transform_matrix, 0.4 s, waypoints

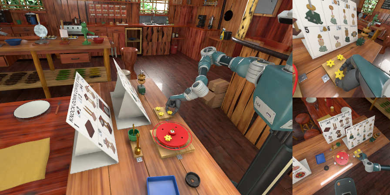R 464 -188 33, 28 29 -92, 76 -65 3, 15, tips 15 26 124, 15 67 125, 7 44 69, -10 40 61, -21 40 55. Base. Camera 587 576 593, 3 -85 -52, -100 -6 4
matrix: 0.588 0.760 0.278 0.464 0.703 -0.650 0.288 -0.188 0.400 0.026 -0.916 0.033; gripper: 0.015; thumb: 0.015 0.026 0.124; index: 0.015 0.067 0.125; middle: 0.007 0.044 0.069; ring: -0.010 0.040 0.061; little: -0.021 0.040 0.055
base: 0.000 0.000 0.000

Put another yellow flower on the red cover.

matrix: 0.588 0.760 0.278 0.464 0.704 -0.650 0.288 -0.188 0.400 0.026 -0.916 0.038; gripper: 0.000; thumb: 0.016 0.039 0.121; index: 0.017 0.055 0.122; middle: 0.007 0.044 0.066; ring: -0.010 0.041 0.058; little: -0.021 0.040 0.053
